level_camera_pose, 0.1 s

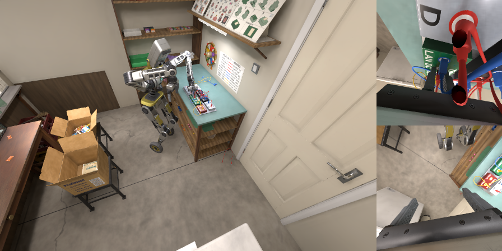R -101 689 952, 0 100 0, 39 0 92, 110. L 96 1024 1408, 25 73 -64, 93 0 37, 17. Base. Camera 1882, 2 73 68, 100 -2 0
R475672488500600500539500592110 L524756602525573436593500537017 B500500500

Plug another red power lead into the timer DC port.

L524756602522578441593501536026
